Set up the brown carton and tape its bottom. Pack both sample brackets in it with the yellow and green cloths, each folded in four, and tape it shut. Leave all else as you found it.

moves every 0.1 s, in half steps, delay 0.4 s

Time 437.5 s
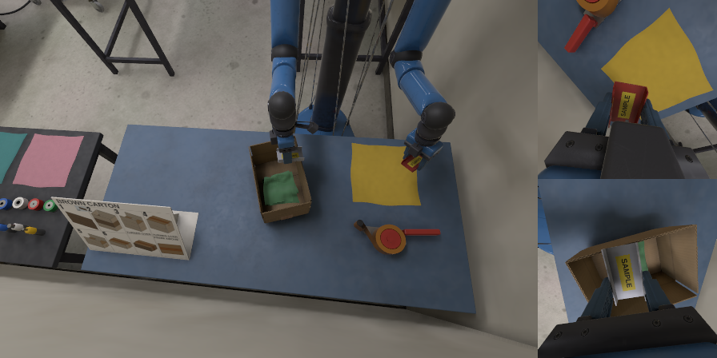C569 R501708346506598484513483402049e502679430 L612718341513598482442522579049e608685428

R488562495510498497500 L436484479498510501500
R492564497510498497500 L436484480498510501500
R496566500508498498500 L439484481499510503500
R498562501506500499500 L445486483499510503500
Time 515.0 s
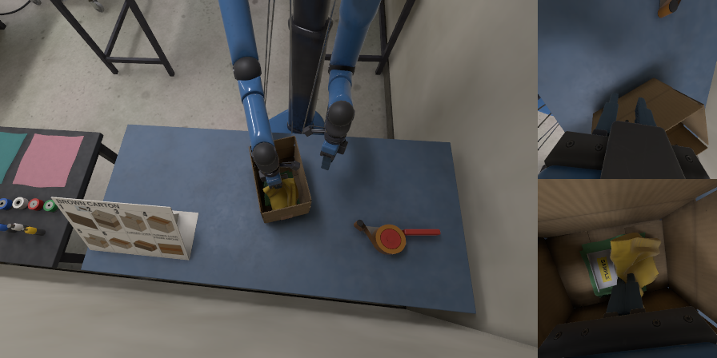C569 R494743331515598488519485403003e470680417 L539723344495596472456473415031e556699432

R496516522505500502500
R496518522507500501500
R496518522507500501500
R496516520505500502500
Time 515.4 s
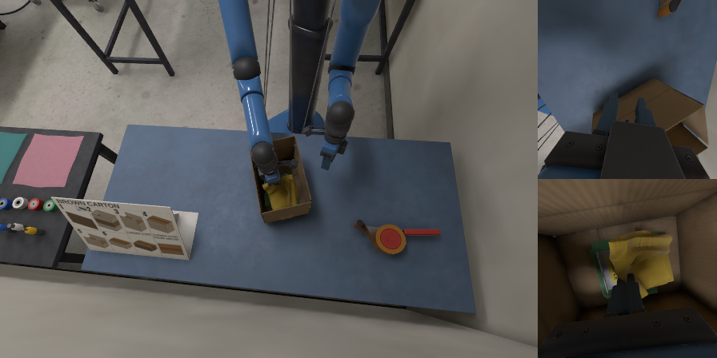C569 R493747336516598493519490402003e469682419 L539723344495596472456473415031e556699432

R496514515504500500500
R496514515504500500500
R497510513
R497506508503500501500
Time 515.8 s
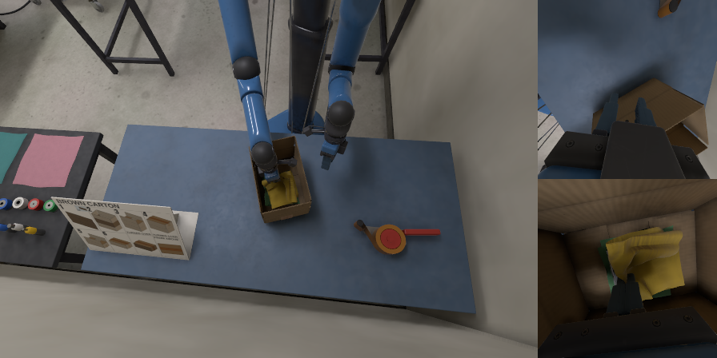C569 R492751341515599497519494402003e468683421 L539723344495596472456473415031e556699432

hold
R500500500
hold
hold
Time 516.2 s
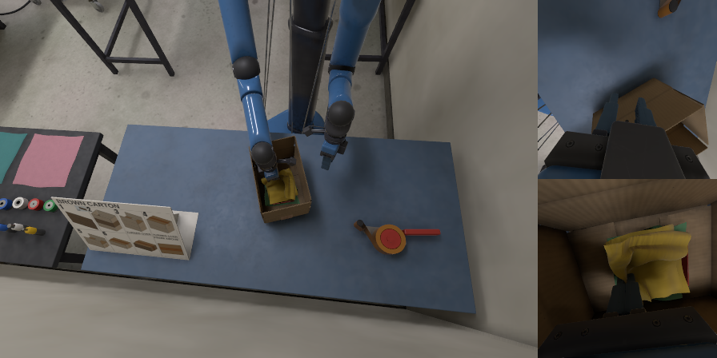C569 R491755345515599500519498402003e468684422 L539723344495596472456473415031e556699432

R500500500500500500510
R500500500501500502518
R499498503
R498496505503500501525
R497496508
R496492511503500501516
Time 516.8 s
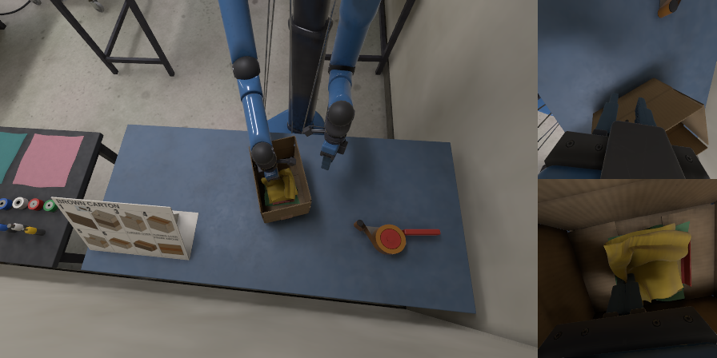C569 R491755345515599501519498402003e468684422 L539723344495596472456473415031e556699432

R496486515505500502500
R497480513
R498474510
R499466507
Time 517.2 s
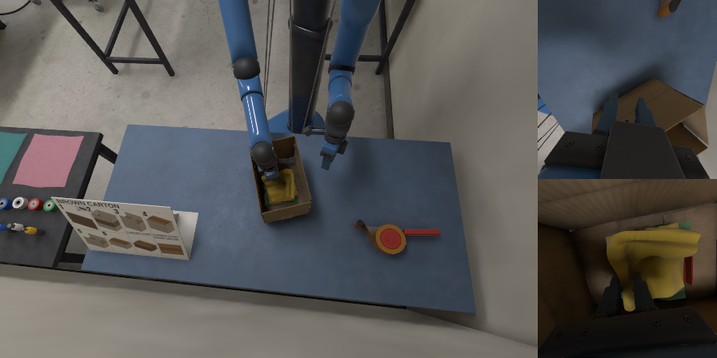C569 R491754346514599502519500402028e468684422 L539723344494596472456473415031e556699432

R499458503
R500452500497500499500
R501446497493500499500
R499442498491500500500
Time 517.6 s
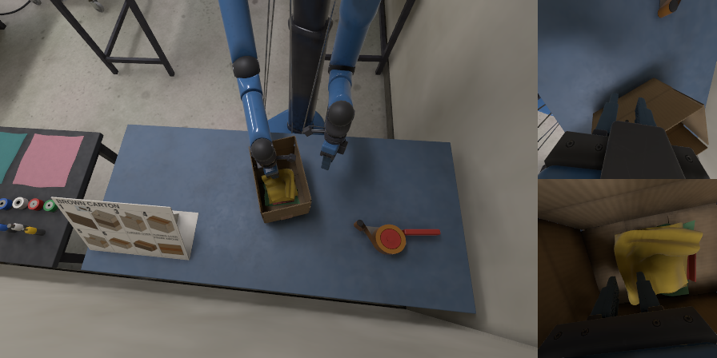C569 R490750349513599505519502402032e468685425 L539723344495596472456473415031e556699432

R499438498489500501500
R499438498487500500497
R497436499485500501500
R495436503482500500500
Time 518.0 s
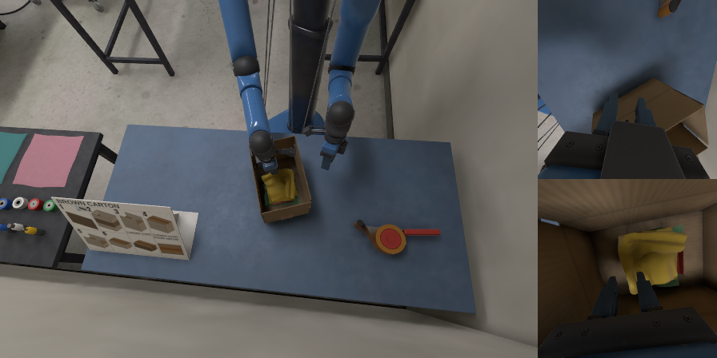C569 R490740349513599502519499402032e468687426 L539723344494596472456473415031e556699432

R494440505482500500500
R494444505484500499497
R494458505488500499500
R496474504493500499500
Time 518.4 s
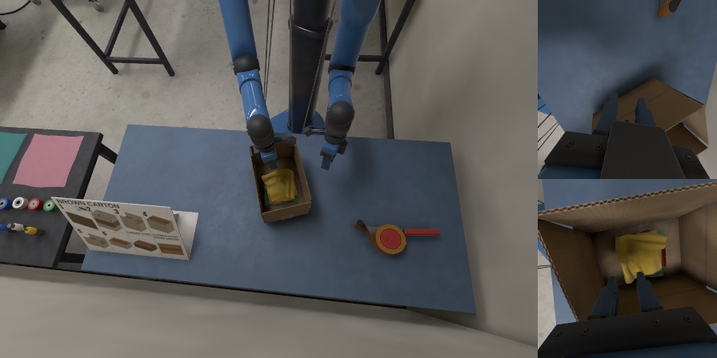C569 R489725348513599491519489402032e467688429 L539723344494596472456473415031e556699432

R498488501
hold
hold
hold
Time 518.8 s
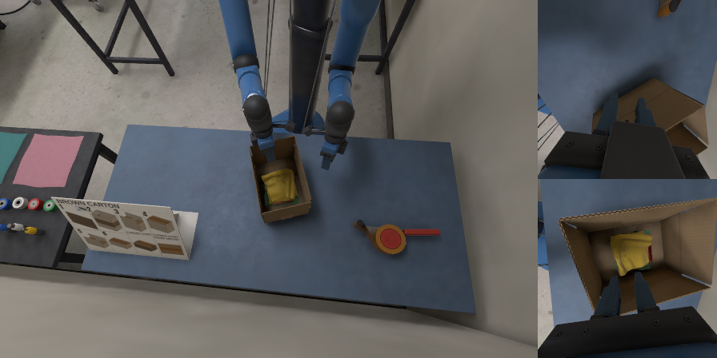C569 R488713350513597479519477405026e467690433 L539723344494596472456473415031e556699432

R500498504497500499500 L501500493501498502497
R500498509497500499503 L503504483503496501494
R496498515495500498500 L507506470505494502500
R495496521493500499506 L509508455509492504490
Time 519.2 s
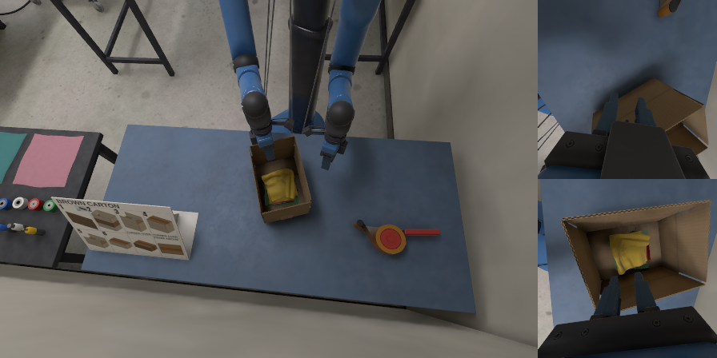C569 R488712350513597478519476405026e467690433 L539723344495596472456473415031e556699432

R494494523492500497500 L508512445510488506500
R496496527492500497500 L509512437510486506495
R494498528493500499500 L505510435513486507500
R495498525495500498500 L503508434514484506495
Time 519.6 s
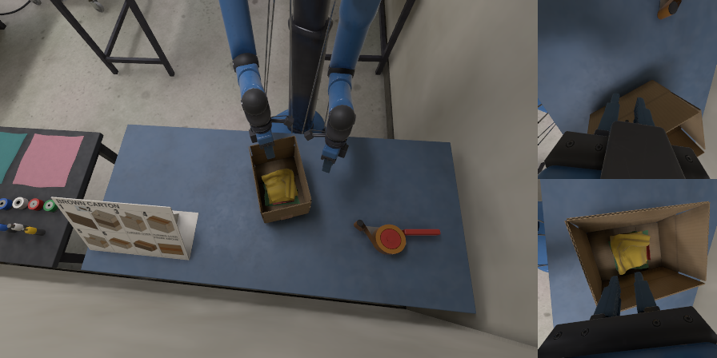C569 R488712351513596476519474405026e466692436 L539724341494596474458474413028e555700427

R496500522 L498506434514484506500
R496504520500502500503 L494504434513484509497
R496504518 L487504435513484509500
R496504515500500500500 L485502438515482508500
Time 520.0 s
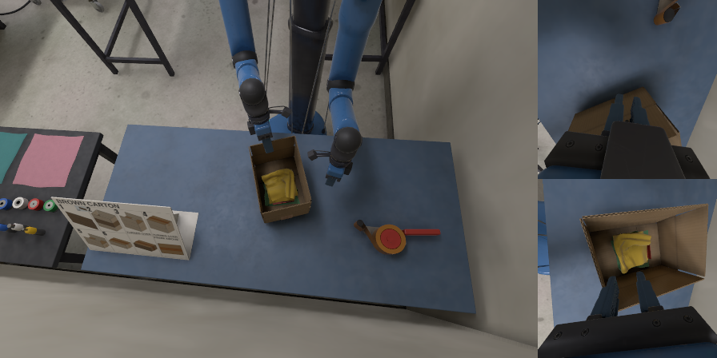C569 R486711358515594470518467407032e465695444 L541726327492598482469481407016e553699411

R497504513 L477498445515482508500
R498508510 L469496451513482509500
R497510508 L459496458513484509500
R498510505 L453494463513484509494
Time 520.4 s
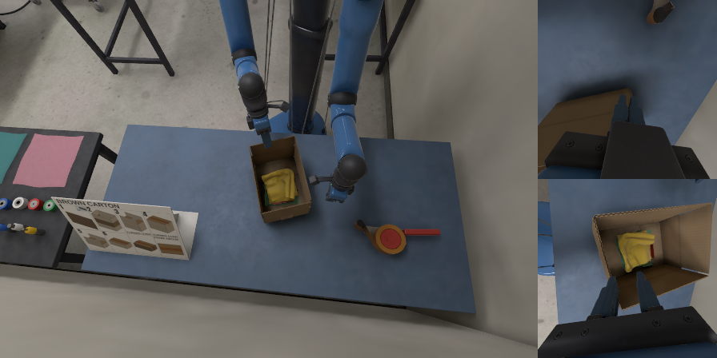C569 R486711362515594468517466408032e464696449 L539728312488599493482491402006e552695392

R499510503 L450492467513482507500
R499510503 L450492471513484507500
R499510503 L448492481513486507500
R501512502 L449492488513486507500
